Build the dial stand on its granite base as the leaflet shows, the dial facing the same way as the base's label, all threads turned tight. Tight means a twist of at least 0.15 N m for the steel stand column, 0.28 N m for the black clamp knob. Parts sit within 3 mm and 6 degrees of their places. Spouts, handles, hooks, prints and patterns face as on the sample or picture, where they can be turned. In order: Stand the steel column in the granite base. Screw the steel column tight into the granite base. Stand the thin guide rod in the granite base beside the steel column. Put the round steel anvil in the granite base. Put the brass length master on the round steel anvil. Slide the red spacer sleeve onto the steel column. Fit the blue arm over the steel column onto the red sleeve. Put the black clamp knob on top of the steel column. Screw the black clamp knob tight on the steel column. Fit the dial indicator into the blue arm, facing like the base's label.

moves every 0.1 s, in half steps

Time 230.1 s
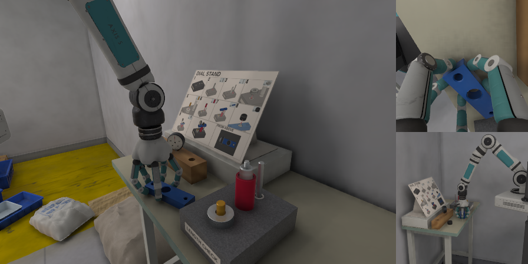C518 R468582372500600501580501441063t500472646i526492646m527535646r471537646l472492646e426431341

Rt500523487i470509480m480475487r521474487l533509480
Rt500520490i469506481m480482490r520482491l533505481
Rt500517491i468502481m479489492r520489493l533500481
Ri468500481m479492493r521491493l534498481
Ri467499481m478492492r522492493l533496482
Ri467498481m477492492l533495482
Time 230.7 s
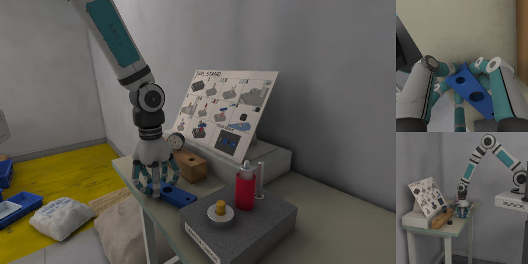C518 R468582372500600500581501441047t500478644i525496645m526524644r473526644l473496645e426431341

Ri467497481m476493492r523492492l533494482
R500496497
Ri467496481m474494491r525494492l534493481
Ri467495481m474495491l534492481
Ri467494481m473496491r526495492l535491481
R498496497
R498484497i466493481m472497492r528496492l535490481
R498460497i466492480m471498491r528497492l535489480
R502434496502510496500m470498491r529498491l536488480
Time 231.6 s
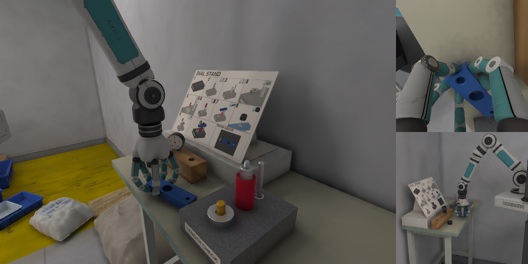C518 R468578371499600501581501441048t500478644i525496645m525525644r473527645l473495645e424429340

R510412493506526491500
R520402487509538486500i465491480m470497490r531498491
R531408482514546482500
R541422478516552481500
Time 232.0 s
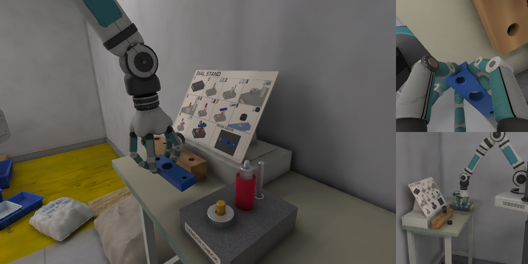C518 R473559370509599508562500422048t500478644i525496645m525525644r473527645l473495645e413418329

R551434472517558483500r531497490
R563442471515562487500
R572450467514568492500
R580456463513570498500
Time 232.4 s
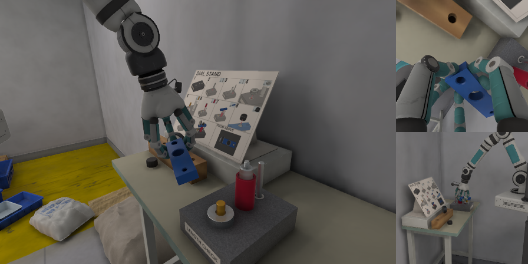C518 R487547364523596512519508402048t500478644i525496645m525525644r473527645l473495645e409414323

R583462461514572502500
R583468461510570507500
R581472462505566514500
R579474466500560520500
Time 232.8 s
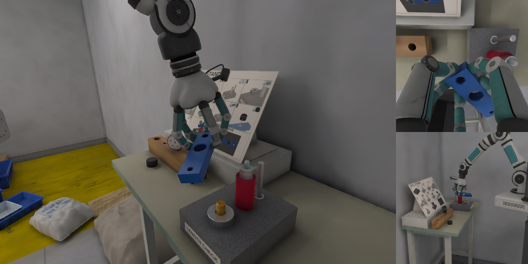C518 R506541356522597508466515407048t500478644i525496645m525525644r473527645l473495645e416417321

R575476467496554525500
R573478468493548528500
R573480468491544529500
R569484469492538523500
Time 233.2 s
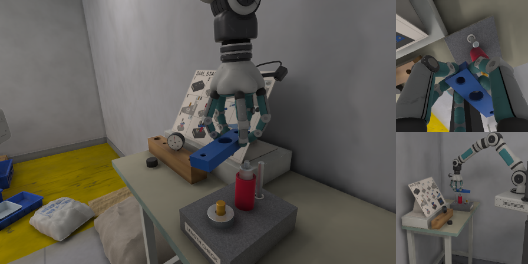C518 R522537349503600499432501426048t500478644i525496645m525525644r473527645l473495645e433429323

R561490472493532515500
R543500481496520508500
R519518489498510504500
R502522496
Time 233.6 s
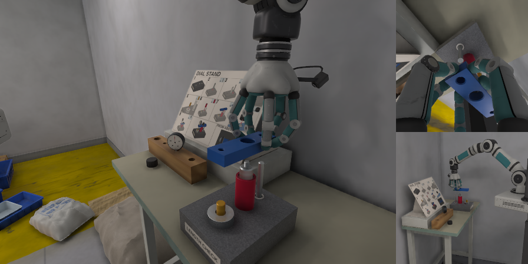C518 R532538345495600497421494439048t500478644i525496645m525525644r473527645l473495645e443439323

Rt500516491
hold
R499494498
hold
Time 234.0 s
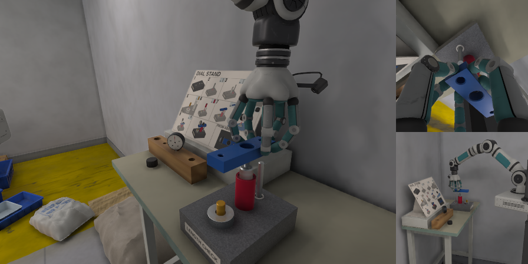C518 R532540345495600497421494439048t500478644i525496645m525525644r473527645l473495645e443439323

R499504498
R499520498500500500500
R500528497
R499524498500500500500
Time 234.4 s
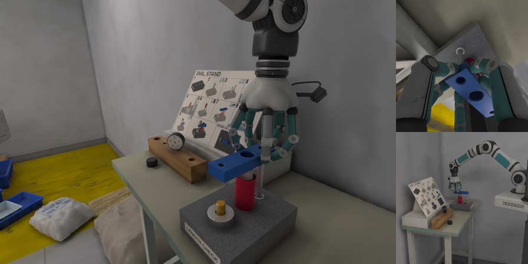C518 R532545345495600497421495439048t500478644i525496645m525525644r473527645l473495645e444441323

R499516498
R499514498
R498516497498498501500
R497518500498496501500
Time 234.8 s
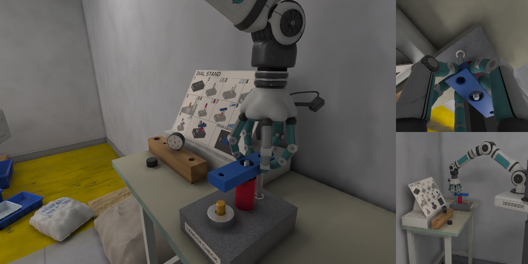C518 R532550345496600497421495438048t500478644i525496645m525525644r473527645l473495645e445442323

R497512500500496500500t500515492r531497489
hold
R498498497
hold
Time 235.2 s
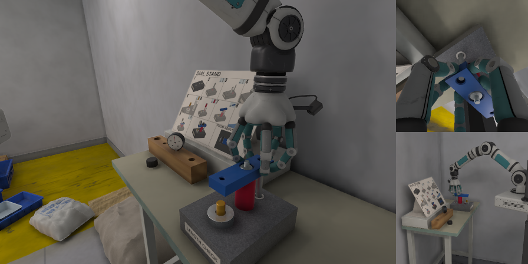C518 R532551345496600497422495437048t500478644i525496645m525525644r473526645l473495645e446443323

R499498498
R499500498500500500500t500508497i480499491m486496496r515496496l521498491
Rt500500499i499500500m500499500r500500501l501500500
Rt500499500i500499500m500501500r500501500l500499500
Ri500499500m500501500r500501500l500499500
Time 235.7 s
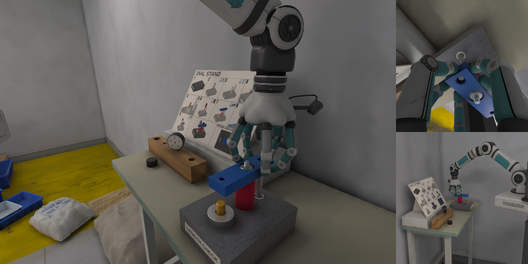C518 R532551345497600497422496437050t500476644i527497646m527525644r471527645l471496646e446443323

Rt500499500i500498500m499502500l500498500
Rt500499500i500499500m499502500r501502500
Rt500494500i504497499m501505500r499505500l496497499
Rt500486501i512493500m504512501r497512501l489493500
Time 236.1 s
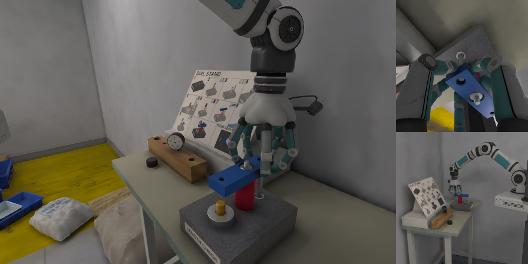C518 R532552345496600497422495437057t500473645i529494645m528528644r470530645l469494646e446443324

Rt500483502i516490500m507517502r494517501l485491500
Rt500483502i515492501m506518502r495517501l486493501
Rt500485501i512494501m505513501r495513501l489495501
Rt500487500i511496500m504510500r495509500l490496500
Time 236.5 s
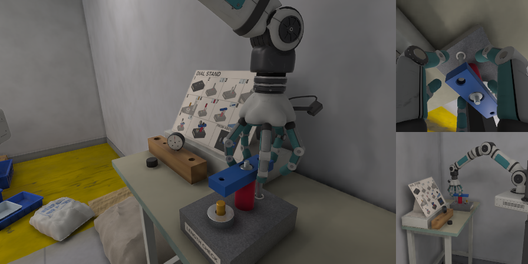C518 R532552345496600497422495437094t500452647i546485646m534547647r465548647l454485647e446443324

Ri507497500m503505500r497505500
Rm501502500r499502500
Rm500499500r501499500
Rm499498500
Rm498498500r502498500
Rm498497500r502498500
Rr502497500
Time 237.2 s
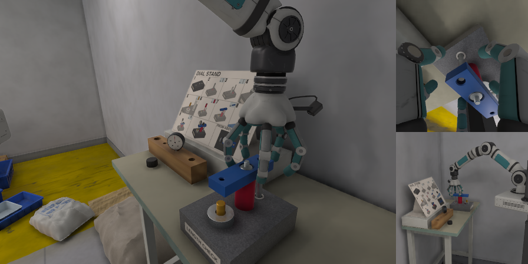C518 R532552345496600497422495437101t500446646i551483646m535549647r464550646l448483646e446443324

Rm498497500r502497500
Rr502497500
Rm498497500r502497500
hold
hold
Rr501499500
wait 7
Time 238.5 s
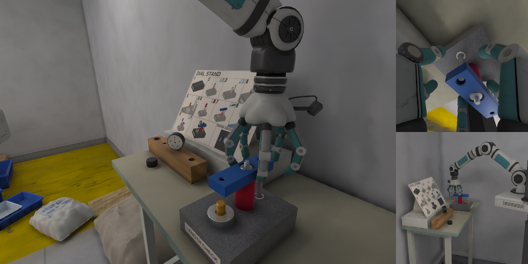C518 R532552345496600497422495437093t500446646i551483646m532544647r468545646l448483646e446443324

R499488498
R499464498
R497446500t500503500i498501500m498498500r502498500l503501500
R491444502500498500500t500504500i494502500m496495500r504495500l506502500
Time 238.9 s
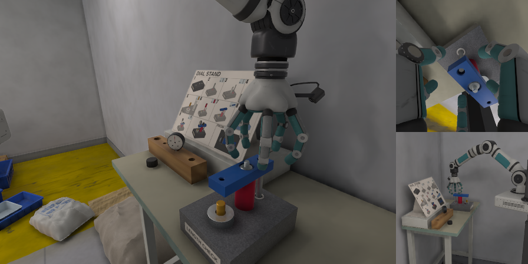C518 R532544345496600497422495437091t500447646i551483646m532543647r468544646l449483646e444440323

R480456510502490499500t500501500i500500501m499500500r500499500l501500500
R459476525502476496500t500501500i499501500m499499500r500499500l501500500
R440492540503462490500i501500500
R426502547504450482500
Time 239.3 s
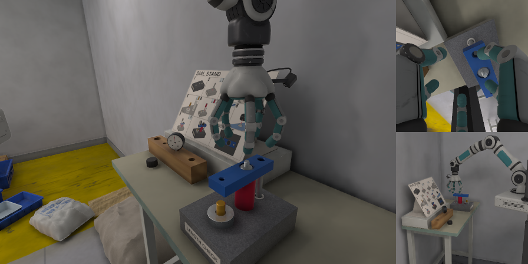C518 R524539351501600498434499425088t500449646i549484646m530542647r469542646l451484646e436432324

R421506548507444475500r501500500
R423506547505440474500
R426508547504436475500
R426510547499432476500
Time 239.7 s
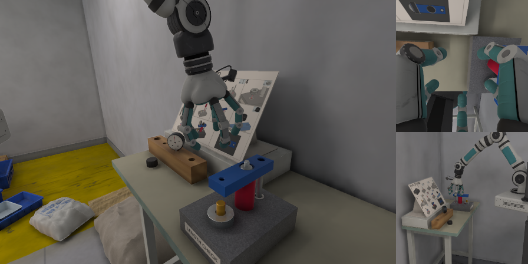C518 R508541362519598506476511404087t500449646i549484646m530542647r470542646l451484646e420420325

R426512547496430478500
R422512550494426482500
R421510551489420486500
R422510553484418489500
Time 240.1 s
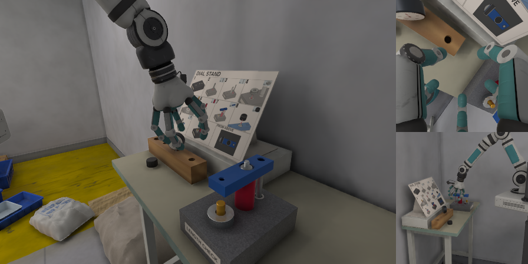C518 R489544375527595515541503409087t500449646i549484646m530542647r470542646l451484646e410415326

R422512553481416491500
R422512553482416493500
R422512550484416495500
R425512550480418497500
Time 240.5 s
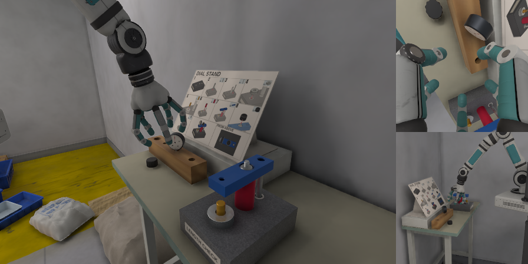C518 R472547387522596518587489452087t500449646i549484646m530542647r470542646l451484646e405414329

R425518550478420501500
R428524551479424505500
R433534547480426510500
R438544544478430511500
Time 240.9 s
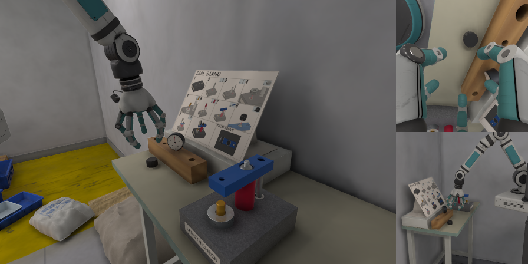C518 R456554398509599510599490510087t500449646i549484646m530542647r470542646l451484646e404417337

R444558539481436511500
R455572530483442510500
R470576520487454509500
R484564509494470505500
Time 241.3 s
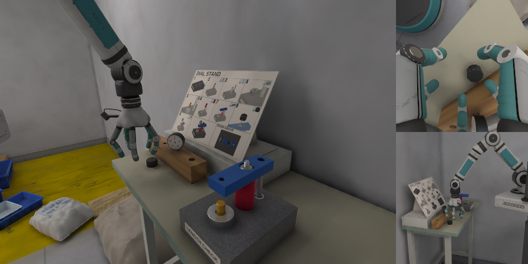C518 R447570404500600500588500548087t500449646i549484646m530542647r470542646l451484646e409426351

R494542502498482501500
R496516498
hold
hold
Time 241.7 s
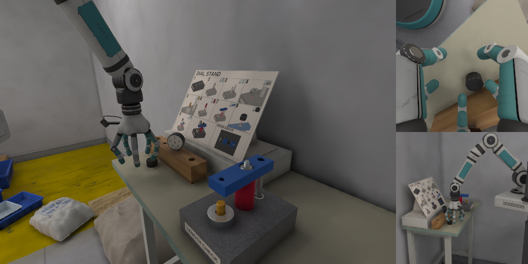C518 R447574404500600499585500553087t500449646i549484646m530542647r470542646l451484646e411430355

R500498497
hold
hold
R499500498
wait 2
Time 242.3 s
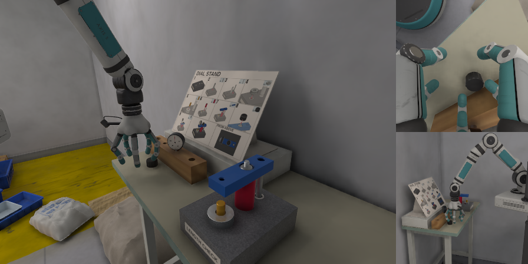C518 R447574404500600499585500552087t500449646i549484646m530542647r470542646l451484646e411430355

hold
R503514500
R505530504503500500500
R505534504
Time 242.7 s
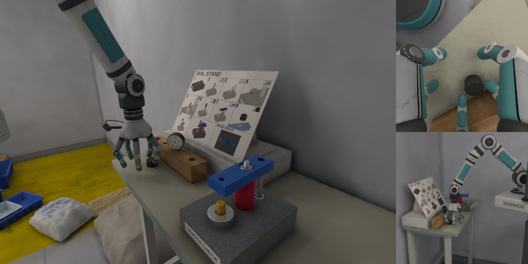C518 R448579405500600500585500552087t500449646i549484646m530542647r470542646l451484646e413432356

R502530499t500501500i499500500m499498500r501498500l501501500
R500516497t500502500i497501500m498497500r501497500l503501500
R502504499t500504499i494502499m496495499r503495499l506502499
R503498500t500502500i498501500m499498500r501498500l502501500
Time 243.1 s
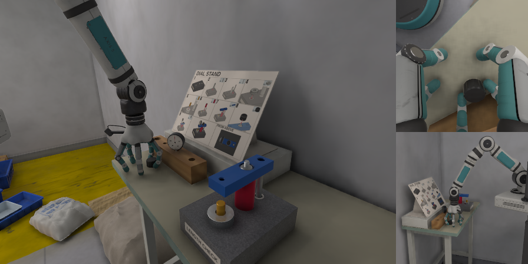C518 R448582406500600500585500552080t500451646i545485646m528539646r472539646l454485646e415435358

R503498500t500504500i496501500m498497500r503497500l504501500
Rt500504501i497501501r502497501l503501501
R503498500t500502500i495502500m497496500r503496500l505502500
R503498500i500500501m500499500r500499500l500500501
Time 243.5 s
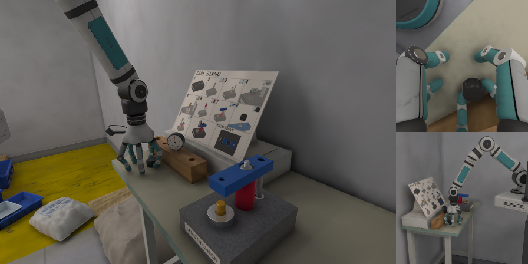C518 R449582406500600500585500552073t500455646i542486646m526536646r473536647l458486646e415435359

R503498500t500503500i498501500m498497500l502501500
R503498500t500504500i496501500m500501500r500501500l504501500
Rt500504500
R494498495t500501500i498501500m498499500r502499500l502501500
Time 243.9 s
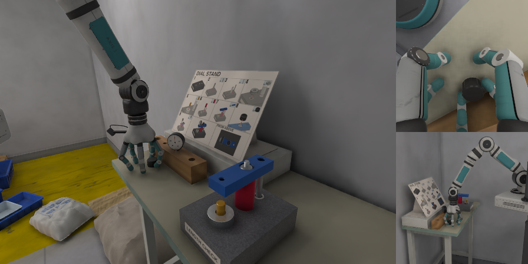C518 R450582406500600500585500552072t500458646i539487647m526536647r473536647l461487647e415436359

R486498491t500503499i495502498m495494498r505495498l505502498
R478496484
R474496482t500504500i495502499m495494499r505494499l505502499
R477498485t500503500i497501500l503501500
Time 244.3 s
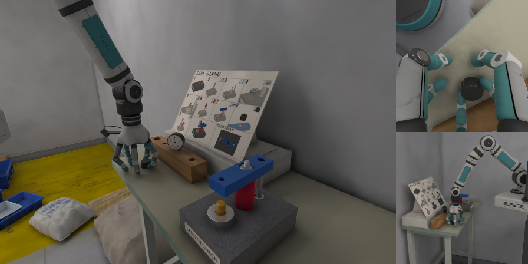C518 R445582404500600501585500552063t500462646i534489645m525531646r474532646l465489645e413434358

R482498489i497501500m495497500r505496500l503501500
Rt500498501i504499502m498502501r503500501l496499502
Rr503501501
Ri504498501m497503500r504502500
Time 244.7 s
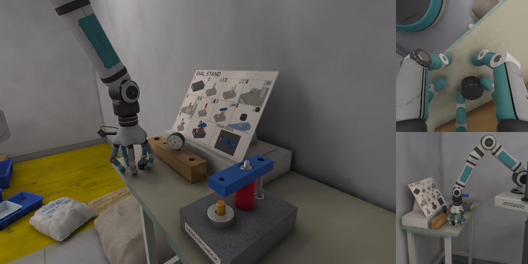C518 R444582403500600500585500552064t500461647i536489647m525531647r474532647l464489647e413433358

R498498497l498499500
Rr505500500
Rt500499500i502500500m496502500r504501500l499499500
Rt500495500i505499500m498505499r502504499l495498500
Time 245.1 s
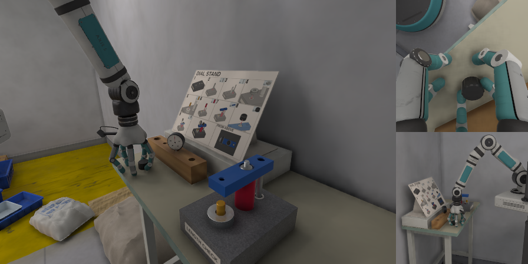C518 R443582403500600500585500552067t500460647i538488647m526534647r475533647l462488647e412433358

R498498497t500492500i508498500m501508499r500507499l492497500
R496498495m501508499r499508499l493498500
R495498496r499506499
R495498496i502499500m501503500
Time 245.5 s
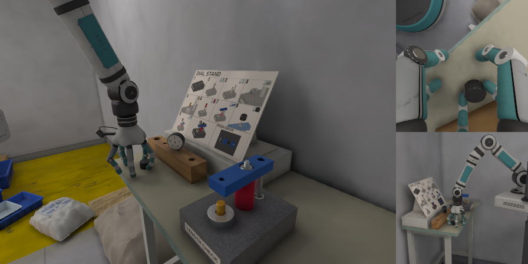C518 R443582402500600500585500552082t500452647i545486647m527542646r473541646l455485647e412433357

Rm501499500r499502500
R498498497m501497500r499498500
hold
Rr499497500
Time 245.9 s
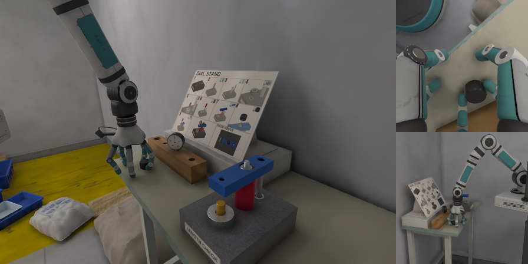C518 R442582402500600500585500552081t500452647i546485647m528540646r472541646l454485647e412433357

hold
R502496499m500499500
R507496502
R512496506t500502500i498501500m500499500r501499500l502501500
R513496508500502500500t500506500i495502500m497496500r503496500l505502500
